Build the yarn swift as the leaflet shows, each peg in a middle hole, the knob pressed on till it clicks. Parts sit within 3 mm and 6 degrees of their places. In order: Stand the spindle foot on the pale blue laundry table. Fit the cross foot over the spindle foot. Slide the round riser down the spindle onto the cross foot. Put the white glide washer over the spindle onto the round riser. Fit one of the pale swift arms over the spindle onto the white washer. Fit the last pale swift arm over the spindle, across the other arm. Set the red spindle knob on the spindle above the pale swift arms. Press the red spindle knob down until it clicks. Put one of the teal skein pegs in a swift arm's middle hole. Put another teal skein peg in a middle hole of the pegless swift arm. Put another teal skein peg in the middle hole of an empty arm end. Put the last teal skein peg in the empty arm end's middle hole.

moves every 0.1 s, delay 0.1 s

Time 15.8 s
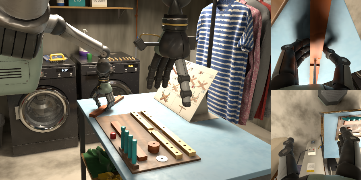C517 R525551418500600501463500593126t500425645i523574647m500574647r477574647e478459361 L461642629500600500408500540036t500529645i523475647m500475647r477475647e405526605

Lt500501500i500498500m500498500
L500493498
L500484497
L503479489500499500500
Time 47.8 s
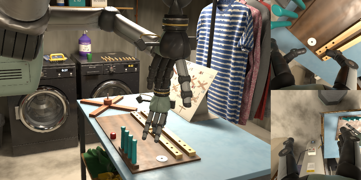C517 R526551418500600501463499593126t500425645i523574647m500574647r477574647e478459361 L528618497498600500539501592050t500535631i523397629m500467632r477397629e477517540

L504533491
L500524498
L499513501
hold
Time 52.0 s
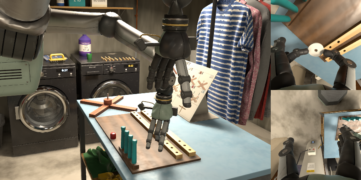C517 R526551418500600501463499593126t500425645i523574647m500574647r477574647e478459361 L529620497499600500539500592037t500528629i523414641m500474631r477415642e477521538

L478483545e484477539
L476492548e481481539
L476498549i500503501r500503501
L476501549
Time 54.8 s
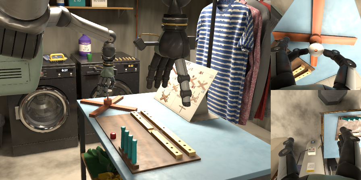C517 R525551418501600501463500593126t500425645i523574647m500574647r477574647e478459360 L466622642498600500539501592037t500528629i523422644m500474631r477422645e412517604

L499499500
hold
hold
hold
L500499498
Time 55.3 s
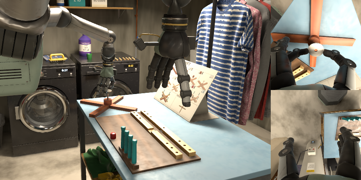C517 R525551418501600501463500593126t500425645i523574647m500574647r477574647e478459361 L466622643498600500539500592037t500528629i523422644m500474631r477422645e412517604

L501499497
hold
hold
hold
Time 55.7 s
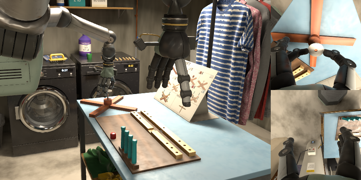C517 R525551418500600501463500593126t500425645i523574647m500574647r477574647e478459361 L467622642498600500539500592037t500528629i523422644m500474631r477422645e412517604

L499500496
L499501494
L499503495
L499504497
L499505499
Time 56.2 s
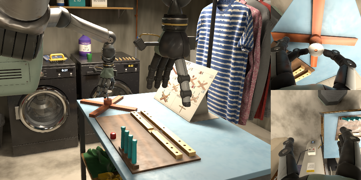C517 R525551418500600501463500593126t500425645i523574647m500574647r477574647e478459361 L466623641498600500539500592037t500528629i523422644m500474631r477422645e411518604

L499505499
L499504499
L499503499
hold
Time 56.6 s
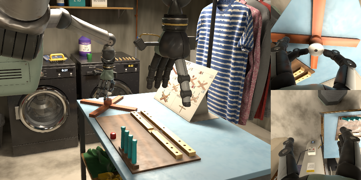C517 R525551418500600501463500593126t500425645i523574647m500574647r477574647e478459361 L466626641498600500539500592037t500528629i523422644m500474631r477422645e412519604

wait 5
L499498499
hold
hold
hold
L499509499
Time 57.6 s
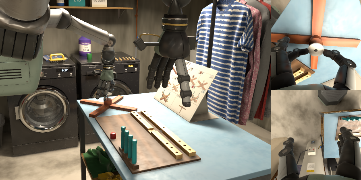C517 R525551418500600501463500593126t500425645i523574647m500574647r477574647e478459361 L466626641498600500539500592037t500528629i523422644m500474631r477422645e412519604

L499518499
L499518499
L500513499
L500506499500500499500
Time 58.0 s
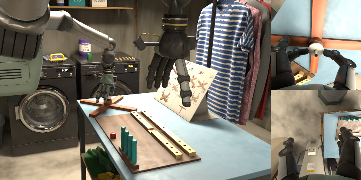C517 R526551418500600501463500593126t500425645i523574647m500574647r477574647e478459361 L466633641498600500539501592037t500528629i523422644m500474631r477422645e414523603

hold
hold
hold
Li500501501m500508497
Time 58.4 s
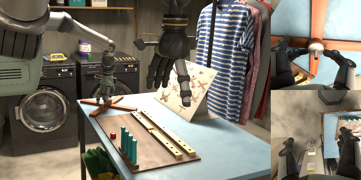C517 R525551418501600501463500593126t500425645i523574647m500574647r477574647e478459361 L466634641499600500539500592037t500528629i523422644m500474630r477422645e414523603

Lt500498504m500503503r500501501
Lt500512514i500503501m500487514r500502501
Lt500531518i500503502m500465518r500504502
Lt500544513i500503502m500456513
L499500500t500534505i500502501m500468504
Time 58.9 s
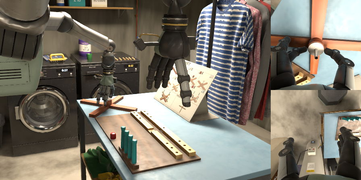C517 R525551418501600501463499593126t500425645i523574647m500574647r477574647e478459361 L466634640499600500539500592058t500537641i523424646m500461643r477423646e414523603

hold
Lt500511497m500493498
hold
L499497499t500500499i500502500m500500499r500502500
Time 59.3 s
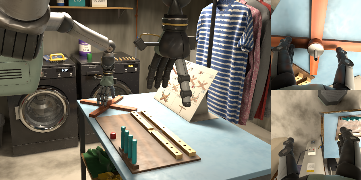C517 R525551418500600501463500593126t500425645i523574647m500574647r477574647e478459361 L466634641499600500539500592124t500571646i523426647m500430647r477425647e414523603

L500489499t500494499i500505500m500505500r500506500
L500479499t500490500i500508500m500509500r500509500
L500468497t500489500i500510500m500510500r500510500
L501460494t500491500i500511500m500510500r500510500
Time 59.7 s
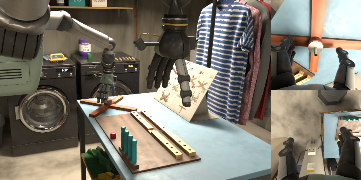C517 R526551418500600501463500593126t500425645i523574647m500574647r477574647e478459361 L466630641499600500539500592118t500568645i523431647m500433647r477431647e413521604

L506460487500502500500t500493500i500510500m500511500r500511500
L512466479500504501500t500495500i500510500m500511500r500511500e502483499
L518477472500505501500t500495500i500510500m500511500r500511500e508486498
L523485466499507500500t500494500i500510500m500511500r500511500
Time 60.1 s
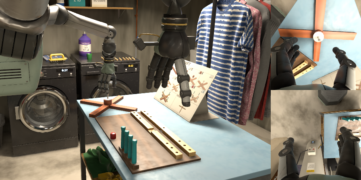C517 R525551418501600501463500593126t500425645i523574647m500574647r477574647e478459361 L469614636499600500542500591096t500559646i523444647m500446647r477444647e409513605

L524494462499509500500t500493500i500510500m500511500r500511500
L525500460500510500500t500492499i500511500m500512500r500511500
L524505460500510500500t500492499i500511500m500512500r500511500
L525507460500509500500t500491500i500511500m500512500r500512500
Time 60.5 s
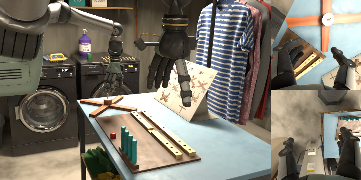C517 R526551418500600501463500593126t500425645i523574647m500574647r477574647e478459361 L479611620499600500553500585077t500553646i523455647m500458647r477457647e413511603

L525509460500509500500t500491500i500511500m500512500r500512500
L525509460500509500500t500490500i500512500m500505500r500510500
L524509461499508500500t500490500i500506500m500505500r500505500e529500490
L524508461499508500500t500490500i500505500r500504500e529501489
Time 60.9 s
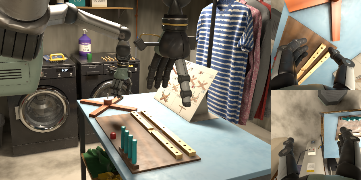C517 R526551418500600501463500593126t500425645i523574647m500574647r477574647e478459361 L490615602498600501564500577055t500543645i523468647m500471647r477470647e423513600

L524508461500509500500t500489500e530505487
L524509461500509499500t500498499i500504499m500502499r500503499e530505485
L526507461500509499500t500490497i500507498m500506498r500506498e531504484
L524508461500508500500t500498500i500501500m500500499r500500499
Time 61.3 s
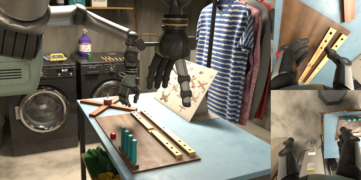C517 R526551418501600501463500593126t500425645i523574647m500574647r477574647e478459360 L500619585499600500574501568042t500533645i523473647m500473647r477474647e436513595

L524509461500508500500t500495500i500499500m500499500r500499500
L524509461500509500500t500495500i500501500m500501500r500501500
L524508461500509499500t500487497i500506498m500506499r500506499
L524508461500508499500t500500501i500499500m500499501r500499501
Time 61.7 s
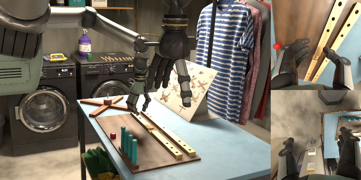C517 R526551418500600501463499593126t500425645i523574647m500574647r477574647e479459360 L511623567498600501582501557037t500529645i523475646m500475646r477475646e449517585

L524509461500508500500t500502501r500497501
L524508462500509500500
L522508463500509499500
L520507466500508499500
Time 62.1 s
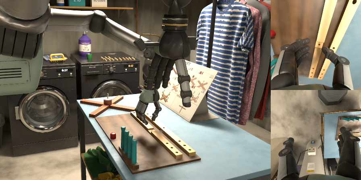C517 R526551418500600501463500593126t500425645i523574647m500574647r477574647e478459360 L522627550498600501589501546035t500527645i523475646m500475647r477475647e461520572

L516506473499506500500
L511504482500504500500
L505501492
hold
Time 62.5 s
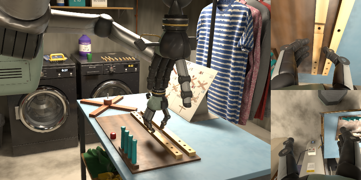C517 R526551418500600501463499593126t500425645i523574647m500574647r477574647e478459360 L529630537498600501593501537036t500528645i523474646m500474647r477474647e468523561

L498499501
hold
hold
hold
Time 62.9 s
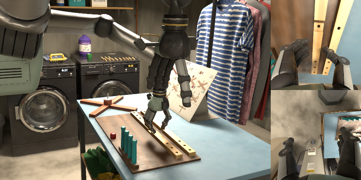C517 R526551418500600501463499593126t500425645i523574647m500574647r477574647e478459360 L529630537499600501593501537036t500528645i523474646m500474647r477474647e469524560

L499500501
L498500502
hold
hold
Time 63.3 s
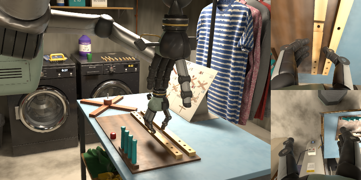C517 R526551418500600501463499593126t500425645i523574647m500574647r477574647e478459360 L529630537499600501593501537036t500528645i523474646m500474647r477474647e469524560

hold
hold
L499505502
L499511504
L499516504
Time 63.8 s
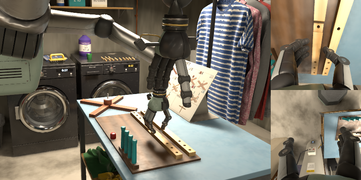C517 R526551418500600501463499593126t500425645i523574647m500574647r477574647e478459360 L530631537499600501593501537036t500528645i523474646m500474647r477474647e469524560

L499516502
L499512500
L498508500
hold
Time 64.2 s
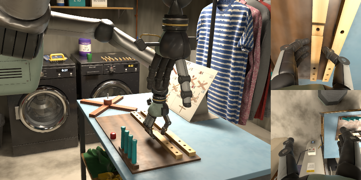C517 R526551418500600501463499593126t500425645i523574647m500574647r477574647e478459360 L530638538499600501593501537036t500528645i523474646m500474647r477474647e469528558

hold
L499499501
hold
Lt500498500i500501500m500502500r500502500
Lt500495500i500505500m500505500r500505500
hold
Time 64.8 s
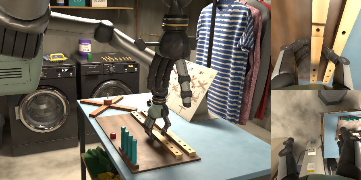C517 R526551418500600501463499593126t500425645i523574647m500574647r477574647e478459360 L530639538499600501593501537036t500528645i523474646m500474647r477474647e469529558

Lt500495500m500505500r500505500
Lt500499500i500505500m500505500r500505500
Lt500501500i500505500m500505500r500505500
Lt500498500i500500499m500501500r500501500
Lt500487496i500503498m500505498r500504498
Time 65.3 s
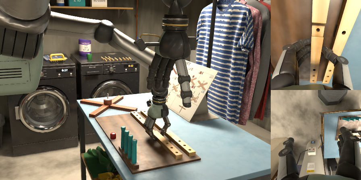C517 R526551418500600501463499593126t500425645i523574647m500574647r477574647e478459360 L530639538499600501593501537028t500525645i523480647m500480647r477480647e469529558

Lt500477491i500507497m500509496r500508496
Lt500472487i500512496m500513495r500513495
L498498500t500474488i500513496m500514495r500514495
L497491501t500475489e499492502
L494483506m500515495e496486509
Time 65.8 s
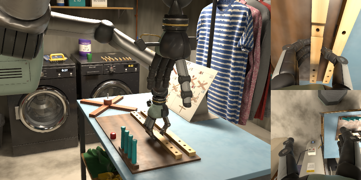C517 R526551418500600501463499593126t500425645i523574647m500574647r477574647e478459360 L530639538499600501593501537024t500522644i523480646m500480647r477480646e469529558

L485480518500503500500e489484521
L475481530500507500500e480483532
L470485537499509500500e476484535
L468487540500511500500
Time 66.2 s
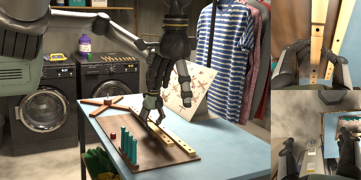C517 R526551418500600501463499593126t500425645i523574647m500574647r477574647e478459360 L523631548499600501595500531024t500522644i523480646m500480647r477480646e464522568

L467489540500512500500
L467489539500511500500
L467489539500510501500
L468489539500510501500
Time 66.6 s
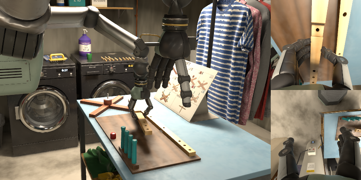C517 R526551418500600501463499593126t500425645i523574647m500574647r477574647e478459360 L507626568499600500599500512024t500522644i523480646m500480647r477480646e447514587

L468489539501510500500
L467489540501510500500
L467489540500509500500e465497518
L467490540500509500500
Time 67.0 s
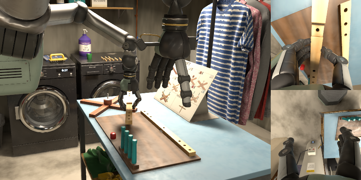C517 R526551418500600501463499593126t500425645i523574647m500574647r477574647e478459360 L496622584500600500600500499024t500522644i523480646m500480647r477480646e436511594

L468490539501510500500e465500514
L468488539501510501500e466501512
L467489539500510501500
L467490539500510500500
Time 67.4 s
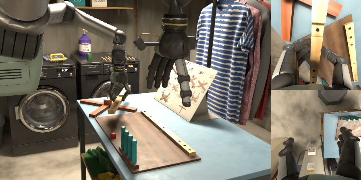C517 R525551418500600501463499593126t500425645i523574647m500574647r477574647e478459360 L482618602500600500599500484024t500522644i523480646m500480647r477480646e419511602

L468490538501510500500
L468491539501511500500
L469494538501511500500e478505503
L470498535501510501500
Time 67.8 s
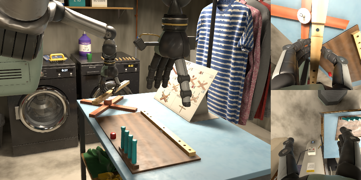C517 R525551418500600501463499593126t500425645i523574647m500574647r477574647e478459360 L469615620500600500595500468024t500522644i523480646m500480647r477480646e405510605

L477504525501506501500
L487507515
L494505506
hold
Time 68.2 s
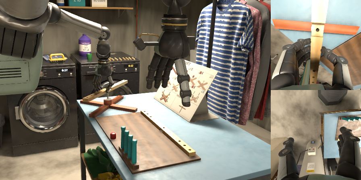C517 R525551418500600501463500593126t500425645i523574647m500574647r477574647e479459361 L461617630499600501592501461024t500522644i523480646m500480647r477480646e399512606

hold
hold
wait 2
L500498498
L501498498
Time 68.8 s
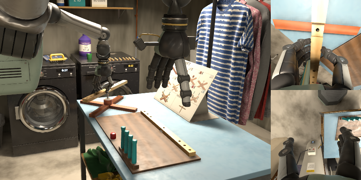C517 R525551418501600501463500593126t500425645i523574647m500574647r477574647e479459361 L461617630499600501592501461024t500522644i523480646m500480647r477480646e399513606

hold
hold
hold
L498499496502501500500
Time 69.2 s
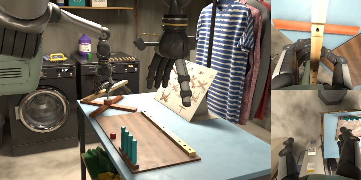C517 R525551418500600501463500593126t500425645i523574647m500574647r477574647e479459361 L461617630499600501592501461024t500522644i523480646m500480647r477480646e399513606

L498499494504501500500
L499499495
hold
hold
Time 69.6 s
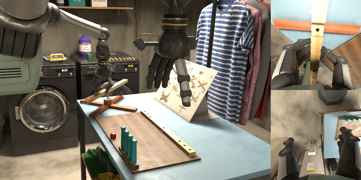C517 R525551418500600501463500593126t500425645i523574647m500574647r477574647e479459361 L461618629499600504592502460024t500522644i523480646m500480647r477480646e398513606

hold
hold
hold
L498499499
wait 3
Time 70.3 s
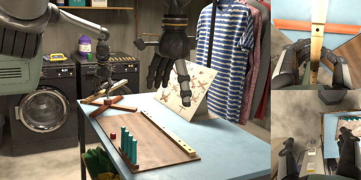C517 R525551418500600501463500593126t500425645i523574647m500574647r477574647e479459361 L461618629499600504592502460024t500522644i523480646m500480647r477480646e398513606

L499499499501500501500t500476490i500514495m500516494
L499501499
L499502498
L499503498
L500504499
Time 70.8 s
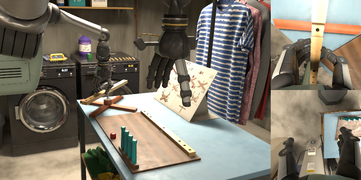C517 R526551418500600501463500593126t500425645i523574647m500574647r477574647e479459361 L460619629498600505592504460024t500522644i523480646m500480647r477480646e399513606

L500504499
L499503499e500506501
L499503499
hold
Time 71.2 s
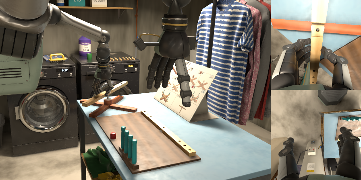C517 R525551418500600501463500593126t500425645i523574647m500574647r477574647e479459360 L460621629498600505592503460024t500522644i523480646m500480647r477480646e399515606

hold
hold
hold
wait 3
L500506499501499500500
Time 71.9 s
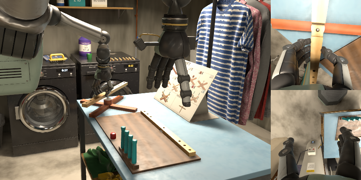C517 R525551418500600501463500593126t500425645i523574647m500574647r477574647e479459361 L461622629498600505592503460024t500522644i523480646m500480647r477480646e399515606

L500514499
L499515499
L499511499
L499505498
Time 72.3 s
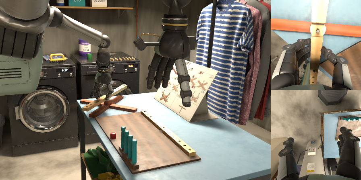C517 R526551418500600501463500593126t500425645i523574647m500574647r477574647e479459361 L461628629498600505592504461024t500522644i523480646m500480647r477480646e401517606

hold
hold
hold
L500499499t500482494i500511497m500512496r500510497
Lt500494498i500504499m500504499r500504499
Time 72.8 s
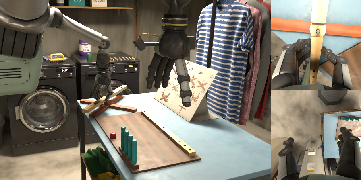C517 R525551418501600501463500593126t500425645i523574647m500574647r477574647e479459361 L461629628498600505592504461024t500522644i523480646m500480647r477480646e401518606

Lt500501500i500499500m500499500r500499500
L499499499
Li500499500m500499500r500499500
Lt500501500i500499500m500499500r500499500
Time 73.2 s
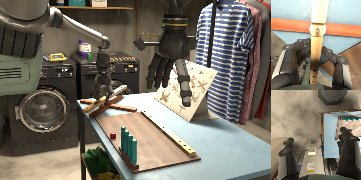C517 R525551418500600501463500593126t500425645i523574647m500574647r477574647e479459361 L461629628498600505592504461028t500524645i523478646m500478647r477478646e401518606

Lt500503500i500497500m500497500r500497500
Lt500504500i500496500m500496500r500496500
Li500497500m500497500r500497500
Lt500502500m500497500r500498500
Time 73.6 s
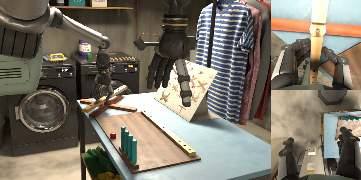C517 R525551418500600501463500593126t500425645i523574647m500574647r477574647e479459361 L461629628498600505592504461034t500527645i523475646m500475647r477475647e401518606

L500497499i500499500
L501489498r500499500
L504481495
L515481483499497500500
L528485471499494500500
